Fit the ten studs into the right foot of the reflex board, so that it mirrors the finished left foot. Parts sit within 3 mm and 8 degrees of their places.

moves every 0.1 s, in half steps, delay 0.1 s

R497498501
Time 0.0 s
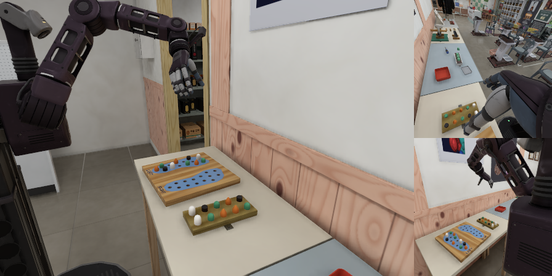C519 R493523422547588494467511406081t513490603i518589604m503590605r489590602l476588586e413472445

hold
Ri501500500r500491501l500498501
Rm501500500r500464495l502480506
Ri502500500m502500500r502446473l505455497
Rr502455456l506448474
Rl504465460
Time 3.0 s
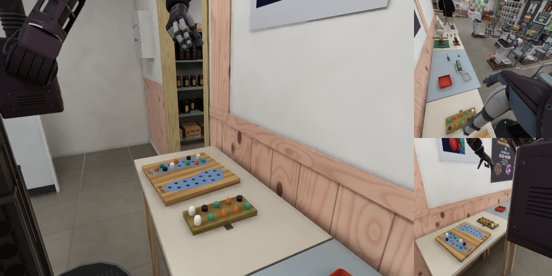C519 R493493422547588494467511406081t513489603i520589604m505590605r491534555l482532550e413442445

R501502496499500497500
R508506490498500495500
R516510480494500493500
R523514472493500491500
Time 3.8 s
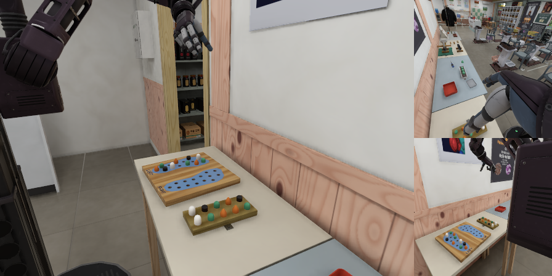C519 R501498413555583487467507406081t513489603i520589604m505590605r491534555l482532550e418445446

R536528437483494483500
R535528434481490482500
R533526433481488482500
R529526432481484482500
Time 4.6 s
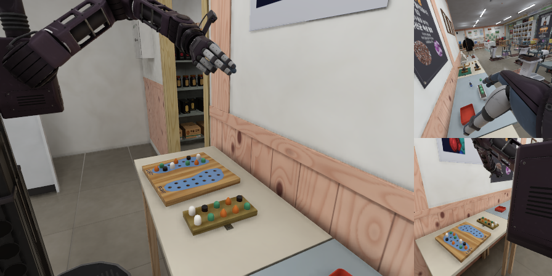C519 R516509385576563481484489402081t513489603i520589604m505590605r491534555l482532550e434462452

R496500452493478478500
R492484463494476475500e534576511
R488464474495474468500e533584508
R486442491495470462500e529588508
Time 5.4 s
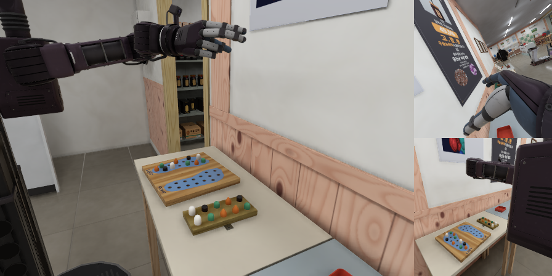C519 R515492377596523513519474405081t513489603i520589604m505590605r491534555l482532550e447496456

R523396606416444463500e540652421
R542440624406444472500e534642395
R553490634401444479500e522626376
R553548639404442488500e509612365
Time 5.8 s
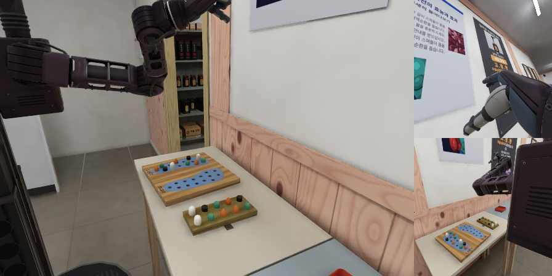C519 R519471399589516542538424447081t513489603i520589604m505590605r491534555l482532550e454523442

R547602632413440500500e495592362
R536650616423440512500e485576360
R521688589434442523500e476560363
R503708555443446532500e469542369
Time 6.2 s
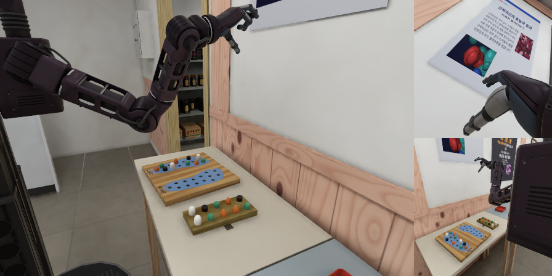C519 R529492427567548556545413522081t513489603i520589604m505590605r491534555l482532550e454543414

R487712519452454538500e468524379
R474708484455466541500e466512390
R467694456458478540500e466500400
R466674436460486534500e469490412
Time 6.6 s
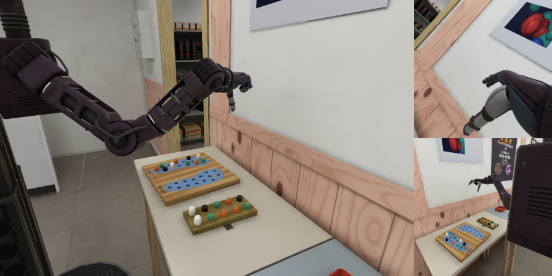C519 R526537433532582548549443566081t513489603i520589604m505590605r491534555l482532550e447550389

R466650424462494529500e473486424
R466626419461498524500e477484436
R469602422463500519500e481482448
R471582428467500514500e484480456
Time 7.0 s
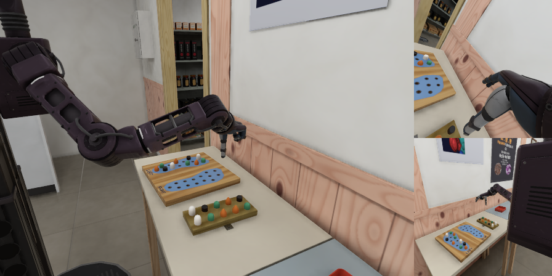C519 R519571417509597523554475581081t513489603i520589604m505590605r491534555l482532550e441548373

R475562440473500509500e489482466
R480542454478500507500
R488526470485500505500
R493512485
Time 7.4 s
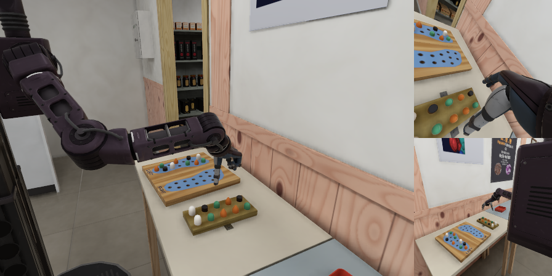C519 R513585403501600504555496583081t513489603i520589604m505590605r491534555l482532550e438545365

R497502497497500501500
hold
hold
hold
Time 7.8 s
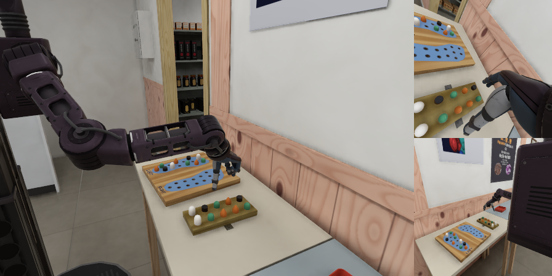C519 R513587401500600500555500584081t513489603i520589604m505590605r491534555l482532550e438545365

hold
hold
R497496503
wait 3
R497510501t500510501i500487501m500489500
R497526501t500512501i500485501m500488500
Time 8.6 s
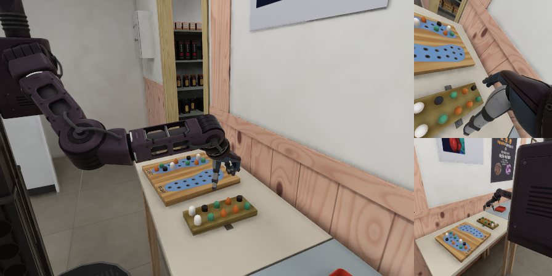C519 R512587401500600500555500584081t513489603i520589604m505590605r491534555l482532550e438545365

R497548503t500512501i500487500m500488500
R497564503t500512500i500490500m500488500
R499564502499500497500t500512500i500488500m500488500
R497554501t500513500i500488500m500488500
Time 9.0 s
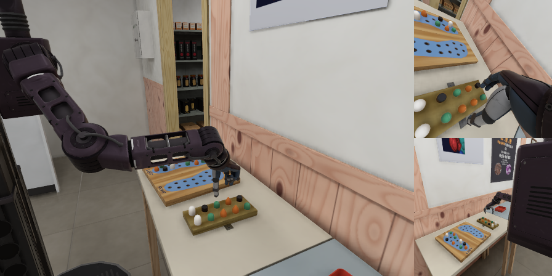C519 R512598401500600500555500584055t513505605i520571605m505573605r491534555l482532550e437549369

R497532501t500512500i500490500m500488500
R497514501t500509500m500495500
R499504502t500503500i500497500m500495500
R499502502t500503500m500497500
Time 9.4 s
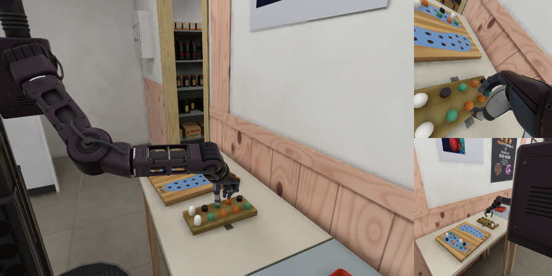C519 R512604401500600500555500583030t513518605i520560605m505562605r491534555l482532550e437551371

Rt500506499i500496499m500495499l501500499
Rt500501500i500499500m500499500
hold
Rt500498500i500502500
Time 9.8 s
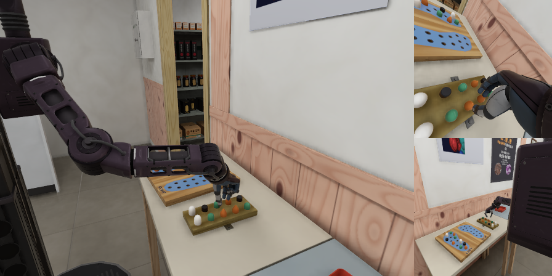C519 R513605402501600500555500584026t513520605i520558605m505559605r491534555l482532550e437551371

R498500499i500501500
R498510499
R498522499
R500534500
R500538500
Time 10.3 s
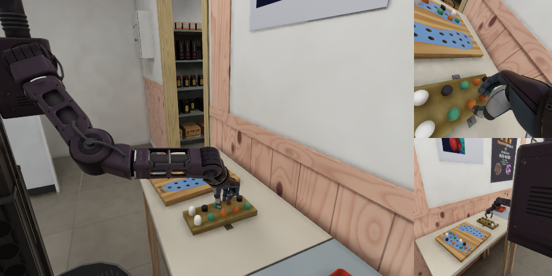C519 R513609401500600500555500583027t513520604i520559605m505559605r491534555l482532550e437552373

R497534501
R497526501t500505500i500495500m500495500
R497516501
R497508501i500495500m500495500
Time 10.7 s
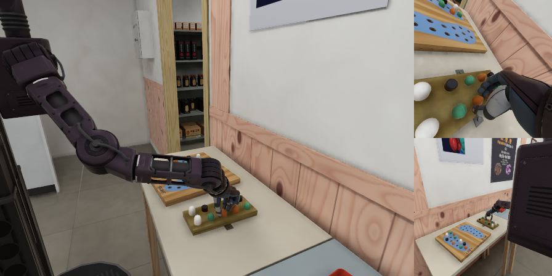C519 R513615401500600500555500584023t513522604i520557605m505557606r491534555l482532550e438554376

Rt500504500i500495500m500494500
R497500501t500499500i500495500
Ri500498500m500499500
Rt501507498i499498499m500497498
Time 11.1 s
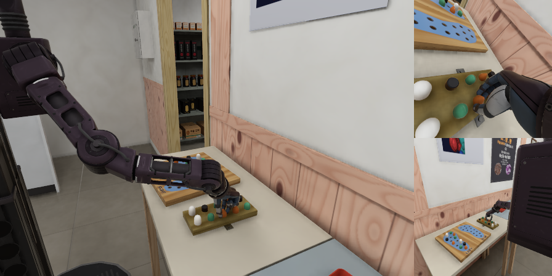C519 R513616401501600500555500583017t512522605i520552606m505552606r491534555l482532550e438554376

Rt502515496i499496498m500495497r500500497l500500498
R497500501t502520494i499493497m500492496
R499498502t501518494l501500498
R499488502i499492497m499491496r500500498l501500498
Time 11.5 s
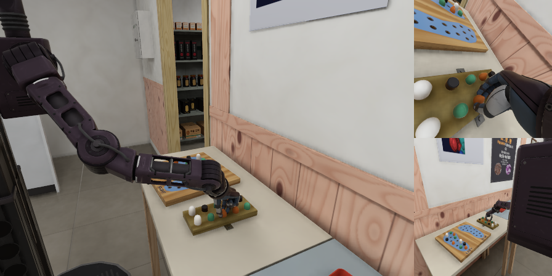C519 R513616401501600500555500583014t513525604i520552605m506552605r492534553l482532548e438554377

R497474501r500500498
R495452502r500500498l500500498
R491438507r500500498l500500498
R476446519500502500500
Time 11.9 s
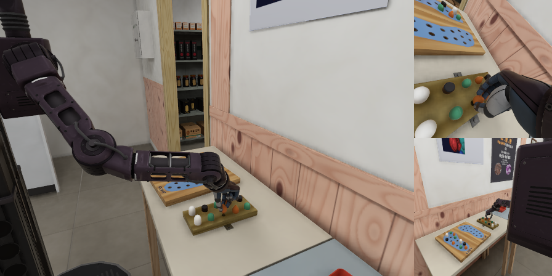C519 R512607402501600500555500583012t513527604i520551605m505552605r492534551l482533546e436552371

R460464534500506500500t501515495r500500498l500501498
R442480549500508500500
R429492559501508503500
R425498564502510501500r500501499l500501499
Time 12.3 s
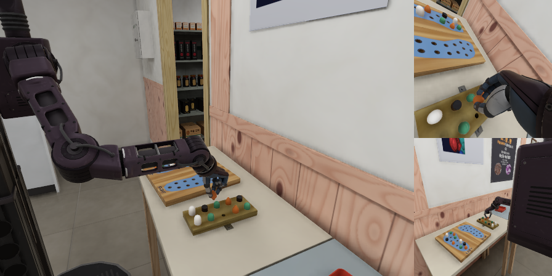C519 R501602411500600499559500581013t513527604i520551605m504552605r492534549l482533544e429553364

R422500567502510501500
R423500565502510501500
R423500565499510502500
R422500567499510502500r500501499l500501499
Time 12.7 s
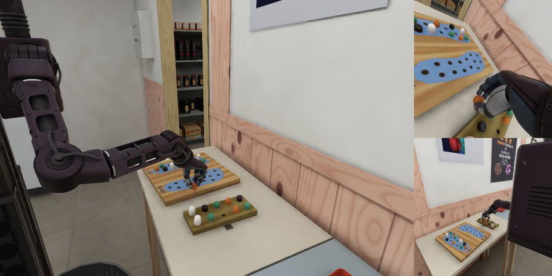C519 R485602424500600499565500576013t513527604i520551605m504552605r492535548l482534543e420559363

R425502566502510501500
R429504561502508501500
R435504555500506500500
R447506545
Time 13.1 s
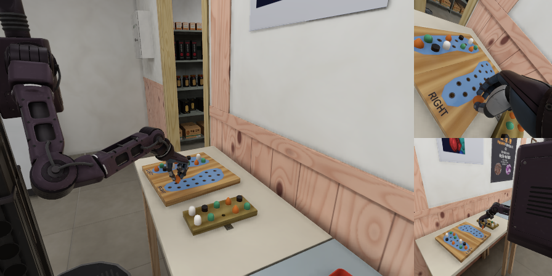C519 R472603435500600500569500572013t513527604i520551605m504552605r492535547l482535542e414564366

R463504531
R479502518
R490502509
R496502505
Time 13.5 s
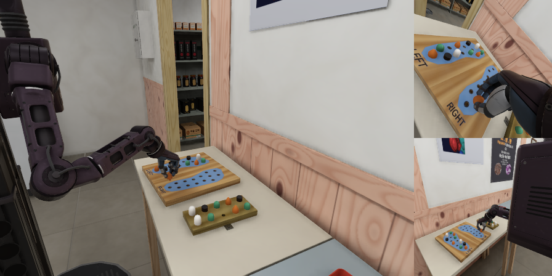C519 R465604441500600500570500571013t513527604i520551605m504552605r492535547l482535542e410569370

hold
R499500502500502500500
hold
hold
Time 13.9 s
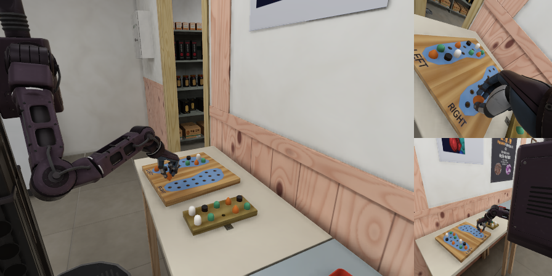C519 R465604441500600500571500571013t513527604i520551605m504552605r492535547l482535542e410569371

R499498502
hold
R499504502
R499512504
R499522504497500501500
R497526503
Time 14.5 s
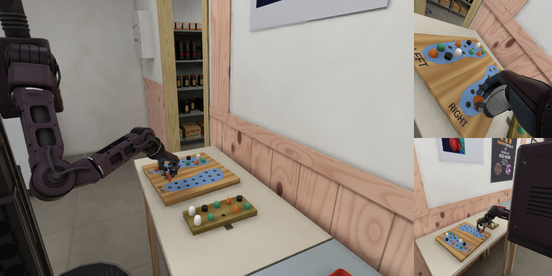C519 R465606441500600500571500571013t513527604i520551605m504552605r492535547l482535542e409569371

R497526503
R499522504
R499518502
R500516500
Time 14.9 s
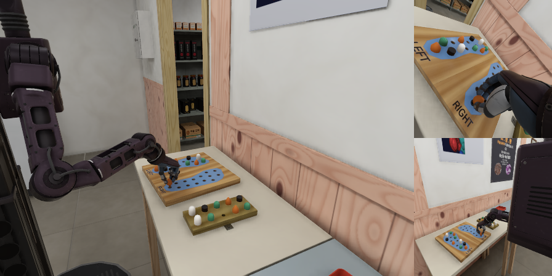C519 R464611442499600499571501571013t513527604i520551605m504552605r492535547l482535542e408571372

R498516499
R498520499
R498530499
R500534500
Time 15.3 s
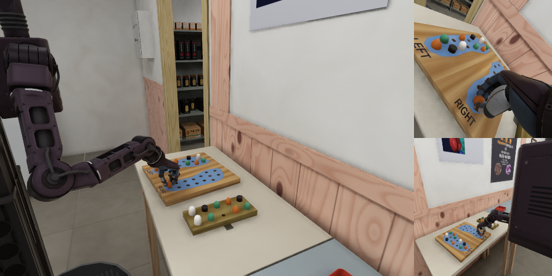C519 R464614441500600499571501571013t513526604i520551604m504552605r492535547l482535542e407571373

R498528499
R498530499
hold
hold
